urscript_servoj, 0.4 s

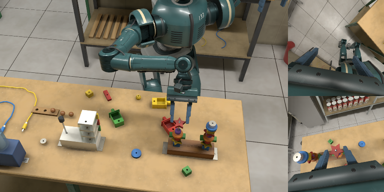R joints 106 44 -88 97 -114 94 76, 578 -260 202, 54 -27 -79, -45 -89 0, 47. L joints 13 139 22 101 -32 107 -155, 273 315 376, 0 0 -100, 0 -100 0, 110. Torso joints 327. Base. Camera 1172 -633 1114, -62 24 -75, 36 93 0
servoj([1.8416, 0.7691, -1.5376, 1.6927, -1.9922, 1.6337, 1.3292]) # right
rq_move(147) # right
servoj([0.2286, 2.4271, 0.3890, 1.7700, -0.5571, 1.8724, -2.6970]) # left
rq_move(0) # left
set_torso([0.327])
set_base([0.000, 0.000, 0.0000])

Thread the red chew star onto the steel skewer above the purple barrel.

servoj([1.7710, 0.8969, -1.5387, 1.8208, -2.0334, 1.4332, 1.1530]) # right
rq_move(161) # right
